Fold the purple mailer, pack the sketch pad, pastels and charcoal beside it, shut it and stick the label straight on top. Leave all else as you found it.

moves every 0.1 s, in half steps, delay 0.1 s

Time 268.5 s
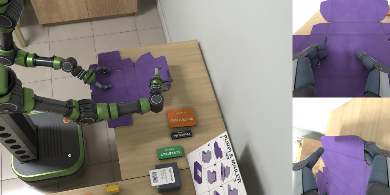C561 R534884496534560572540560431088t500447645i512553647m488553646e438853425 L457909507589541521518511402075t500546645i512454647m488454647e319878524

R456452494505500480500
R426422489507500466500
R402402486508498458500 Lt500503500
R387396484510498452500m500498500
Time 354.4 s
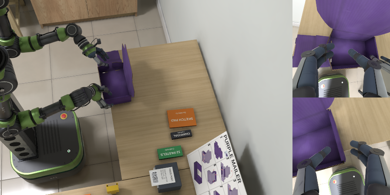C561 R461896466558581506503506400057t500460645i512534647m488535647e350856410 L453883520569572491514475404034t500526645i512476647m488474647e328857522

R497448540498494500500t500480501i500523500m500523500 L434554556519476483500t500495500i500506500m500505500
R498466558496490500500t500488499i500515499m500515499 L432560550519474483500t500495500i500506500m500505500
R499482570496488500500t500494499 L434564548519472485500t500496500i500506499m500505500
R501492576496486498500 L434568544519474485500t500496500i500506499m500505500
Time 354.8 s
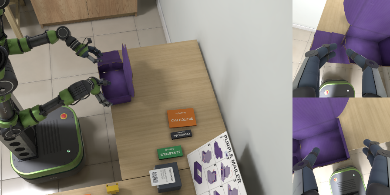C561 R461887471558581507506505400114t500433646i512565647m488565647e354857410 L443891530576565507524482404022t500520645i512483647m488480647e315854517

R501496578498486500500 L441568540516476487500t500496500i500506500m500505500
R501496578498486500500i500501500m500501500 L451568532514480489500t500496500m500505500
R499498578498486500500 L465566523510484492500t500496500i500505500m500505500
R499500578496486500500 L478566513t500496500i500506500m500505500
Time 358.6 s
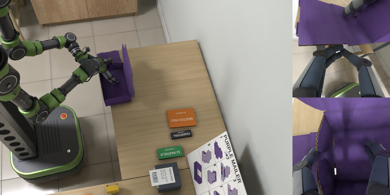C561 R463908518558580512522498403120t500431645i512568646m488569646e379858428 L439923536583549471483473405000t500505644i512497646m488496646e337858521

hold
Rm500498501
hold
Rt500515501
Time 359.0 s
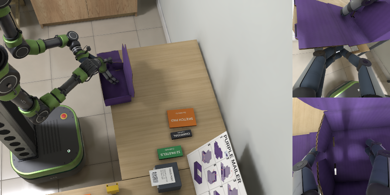C561 R463909518558580511522498403120t500431645i512568646m488569646e379858429 L439923535581548467479471407000t500505644i512497646m488496646e340858523

Rt500531503
Rt500535502
Rt500533498
Rt500533494
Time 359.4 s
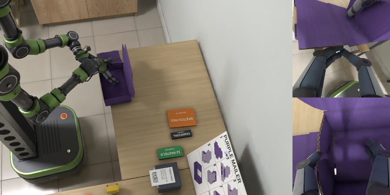C561 R463908518558580511522498403096t500455648i512568646m488569646e379858429 L439923535581548467479471407000t500505644i512497646m488496646e340858523

Rt500532490
Rt500530487
Rt500520490
Rt500502500
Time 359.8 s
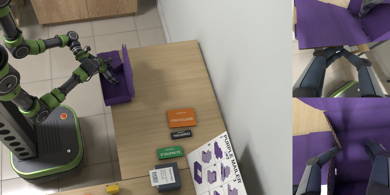C561 R463909518558580511522498402058t500493640i512568646m488569646e379858429 L439923535581548467479471407000t500505644i512497646m488496646e340858523

Rt500477510
Li500502499
Rt500468509
Rt500486503
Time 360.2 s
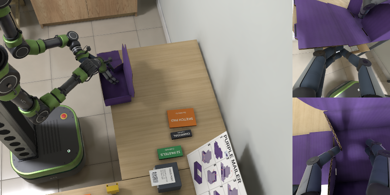C561 R463909518558580511522498403067t500484644i512568646m488569646e379858429 L439923535581548467479471407000t500505644i512497646m488496646e340858523

Rt500499500
Rt500510497
Rt500515495 L500496498
Rt500516494 L500480500500500502500
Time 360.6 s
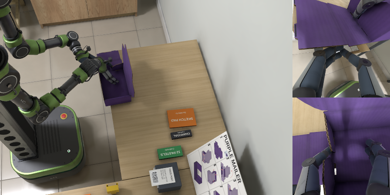C561 R463909518558580511522498403078t500474646i512568646m488569646e379858429 L439923535581548467479471407000t500505644i512497646m488496646e340858523

Rt500514495 L500462504500500504500
Rt500506498 L500448506500500506500
Rt500496503 L500442506498500510500
Rt500484506 L504440506493504516500
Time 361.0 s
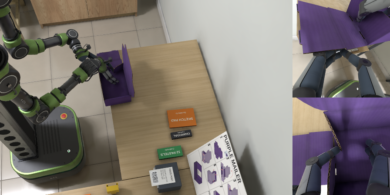C561 R463909518558580511522497402062t500489641i512568646m488569646e379858429 L439919536580550467480471407000t500505644i512497646m488496646e338858522

Rt500475507 L510440504487508522500
Rt500471505 L516438499483512527500t500490495i500509496m500508496
R496508494506498504500t500495501 L522440493481514529500t500480488i500517491m500516492
R490502492518488509500t500503498 L525446485483510527500t500474482i500523486m500522487
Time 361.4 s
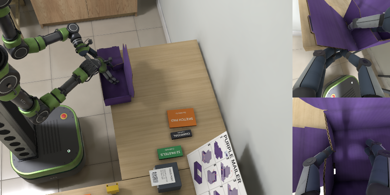C561 R464908517559580512522498403079t500471648i512568646m488567647e379858429 L440910536573556462480464409000t500504644i512497646m488496646e339858522

R485494485529478515500t500513494 L523456479487506524500
R483486477541470522500t500516493 L521464473489502522500t500479485
R483482471549468524500t500518491 L521468467491502520500i500519488m500518489
R485482467555466526500t500514494 L523472465493502518500t500485490i500515491m500514492
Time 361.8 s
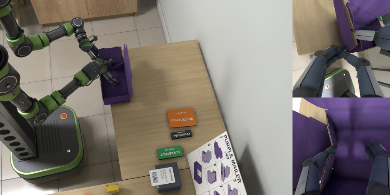C561 R463906517553581525531509405073t500479644i512568646m488570646e377858425 L443903534563563454482454413000t500499641i512501644m488500644e342859525

R487482466557466526500t500505499 L523476467495502516500t500490494i500509495m500509495
R489484466559466526500t500492507 L521482469495500516500t500496498i500505498m500504498
R491486468557468524500t500485508 L519486473495500514500t500502500i500499500m500499500
R493494476543478520500t500479507 L504498494498500504500t500506503i500496502m500496502
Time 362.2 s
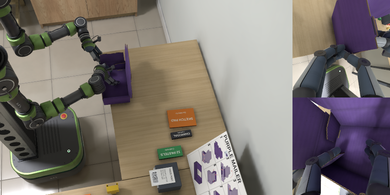C561 R461902512536576554545537419062t500488641i512568646m488568646e376858422 L446899529556567451486450415000t500500641i512500645m488499644e344859526

Rt500475505 L489510518502500490500t500506502
Rt500484502 L477522537505498480500
Rt500502499 L470530541507498474500m500497501
Rt500513497 L471538539511496474500t500505502
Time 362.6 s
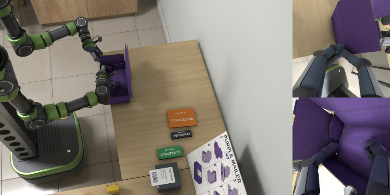C561 R461899509526568569549552430087t500463649i512568646m488566647e378858422 L446899530557566451485450415000t500502642i512498646m488497645e344859526

Rt500514497 L473542533513496474500i500497501
L477546527515494475500
Rt500504499 L479544521515492477500t500505501
L486532513
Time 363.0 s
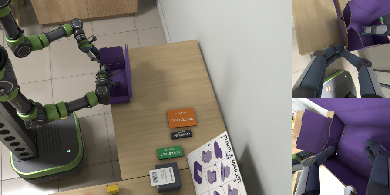C561 R461899509525568569550552431075t500475646i512568646m488567647e378858422 L442905535566560456481456412000t500503642i512498646m488496646e341859524

L492516508506496492500i500497501
hold
R494510502506498506500 Lt500490495i500508496m500509496
Lt500478488i500518490m500518491
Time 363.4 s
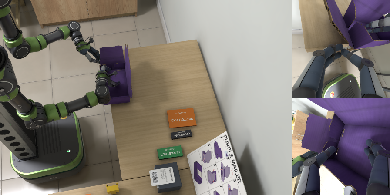C561 R461899509525568569550552431073t500477646i512568646m488567646e378858422 L440909538573556461480463409000t500508643i512495647m488494646e340858523

Lt500474484i500522487m500522488
Lt500483490i500515491m500515492
R494498496508500504500t500484500i500491500m500491500 L498496508t500490493i500509494m500509494
R497474484512500504500i500487500m500488500 L493486522t500509501i500491501m500492500
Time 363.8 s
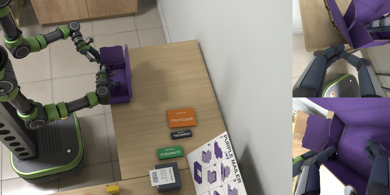C561 R461899509525567570550553431073t500477646i512568646m488567647e378858422 L440909538573557461480463409000t500499639i512500644m488500644e340858523

R499454466516502507500i500488500m500488500 L491476536500500504500t500529505i500474504m500475503
R508442446516506505500i500488500m500488500 L490470546500502508500t500533506i500468504m500469504
R510460440500514502500i500487500m500488500 L494468552497504516500t500530504i500472502m500472503
R512486446472524499500i500487500m500488500 L502468556497504522500t500515501
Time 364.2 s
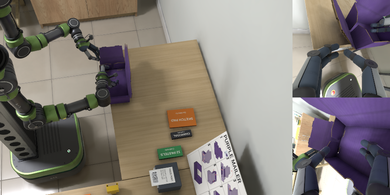C561 R461894505524564573547558434075t500462646i512554646m488553647e376858421 L439907542572558461481463409023t500521644i512481647m488481647e341859524

R513506460444532496500i500488500m500489500 L508470558495504528500i500493499m500493499
R515518471428536495500t500508499i500495500m500495500 L514470559497500532500i500498500
R517522475422538493500t500499500i500497500 L518474557497496532500t500500501m500500499
R519522475422538493500t500498500i500497500m500497500 L524478549499492528500i500501500
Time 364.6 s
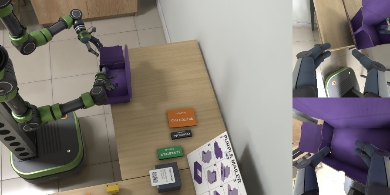C561 R463894497533578553537541417061t500463646i512541646m488541647e371859419 L440902551562566458484458411053t500536645i512465647m488466647e348858530

R519528475428536493500t500496500 L529486541499494524500m500501500
R519536475440530494500i500498500 L535492533499498522500t500499500
R515548477456522496500m500499500 L539496529499500520500t500499500i500501499
R511554478474512497500 L543498526499502518500
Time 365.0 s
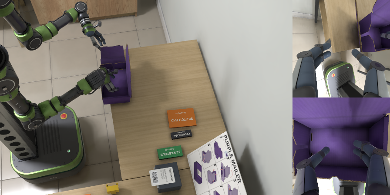C561 R466899493542590511520503402060t500461645i512538646m488538647e375858422 L444900559553574459493456411052t500535645i512466647m488466646e354857537

R507554484 L543502524499504516500t500499500
R502552490 L545502522499510516500
R500540494 L537502517499512514500
R500524496
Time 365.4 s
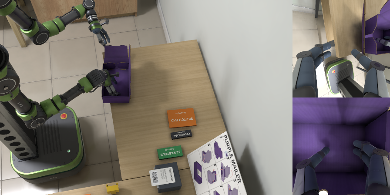C561 R468908490544590499514491401060t500461645i512538646m488538647e376858423 L451900563544579458496455411051t500535645i512467646m488467647e363855544

hold
Rt500498501
hold
hold
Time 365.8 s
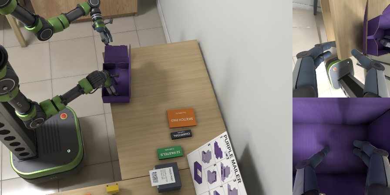C561 R468909490544590500515493401059t500462645i512538646m488538646e376858423 L454900564540580456494454411051t500534645i512467646m488467647e369852548

Rt500497501
Rt500497501 L504500498
Rt500497502 L526502501504504500500
L548502502510508500500
Rt500496502 L554494488510512500500
L547484470506510500500
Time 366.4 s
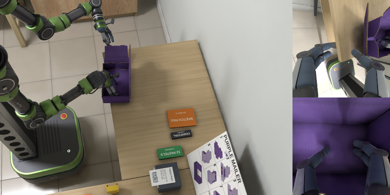C561 R468908490544590501515493401059t500462645i512538646m488538646e376858423 L457901565539581457492456411051t500534645i512467646m488467647e371851550

Rm500499501 L530468451502508500500
Rt500495502 L518456445
L508450440498502500500
Rt500495501 L504450438494502500500
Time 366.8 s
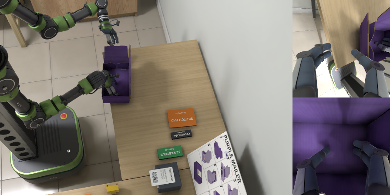C561 R468908490544590501515494401059t500462646i512538646m488538647e376858423 L463897559537582457488458410050t500534645i512467646m488467647e375850549

L504458434488504500500
Rt500494501 L505468430482508499500
L507478426478510499500
Rt500494501 L505486422480512499500
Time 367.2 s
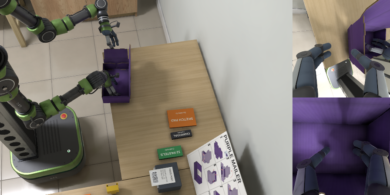C561 R468908490544590501515494401059t500462646i512538646m488537647e376858423 L464890549536580452486454412050t500534645i512467646m488467647e373852545

L505494422486508499500
L505500420
Rm500501499 L503510420504500500500
L501520422514494501500
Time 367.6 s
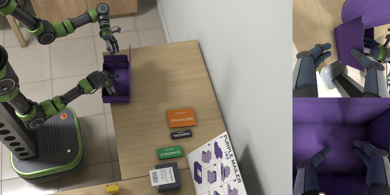C561 R468908490544590501515494401059t500462646i512538646m488537647e376858423 L464888536533576444482447417050t500534645i512467646m488467647e373852542

Rt500493500 L499536430524490501500
L498546442528488501500t500503501
L497540462522490501500t500504501
Rt500493501m500500501 L499524480514494501500t500504501
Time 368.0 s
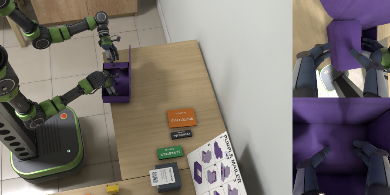C561 R468908490544590501515494401059t500462645i512538646m488538646e376858423 L465893525535581453486455412048t500532645i512467646m488467647e367855535

hold
hold
Rm500501501
hold
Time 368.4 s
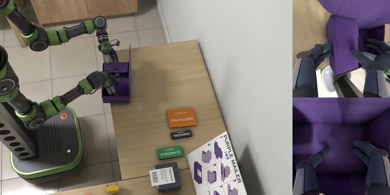C561 R468908490544590501515494401060t500461645i512538646m488537646e376858423 L464896523536584459488460409052t500535646i512467646m488467647e365856533

L500510498508496498500t500495500i500505500m500505500
L498522494524490495500
L496530494536486491500t500494499m500505500
Rm500502500 L494530494540484489500t500494499i500505500m500499500
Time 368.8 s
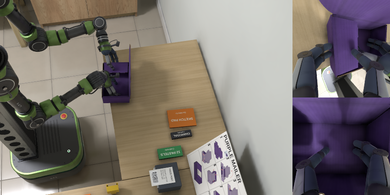C561 R468908490544590500514493401060t500461645i512538646m488537647e376858423 L464897523537585463490464407047t500534646i512470646m488469647e364856533

L494526498536484489500t500494500i500499500m500499500
L494522500530486491500t500495499i500504499m500504499
Rt500493502m500502501 L494520504526488491500t500496499i500503499
L496520506520490493500t500496498i500505499m500506499
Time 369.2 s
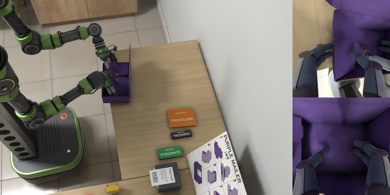C561 R468908490544590501515494401060t500461645i512538646m488537646e376858423 L464901522544588484496484401041t500529645i512472646m488470646e356858529

Rm500503501 L496518506518490493500t500496499m500504500
L498516506516492495500m500503500
Rt500493501 L496514506514492497500t500497500i500502500m500502500
L498512506512492496500t500497500m500502500
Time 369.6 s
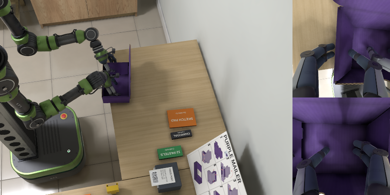C561 R468908490544590501515494401060t500461646i512538646m488538647e376858423 L463904523549587496501495400033t500526644i512476645m488476646e351858527

L498510506512492498500t500497500i500502500m500502500
Lt500497500i500502500m500502500
Rt500493500m500503500 L500506504t500497500i500502500m500502500
Lt500497500i500502500m500502500
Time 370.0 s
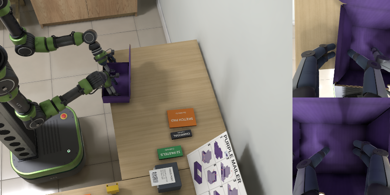C561 R468908490544590501515494401060t500461646i512538646m488538647e376858423 L463905524550586504506502400029t500524644i512478645m488478646e349858527

Lt500497500i500502500m500502500
R500500500500500500500 L500500500t500497500m500502500
Lt500496500i500502500m500502500
Lt500496499i500503500m500503500
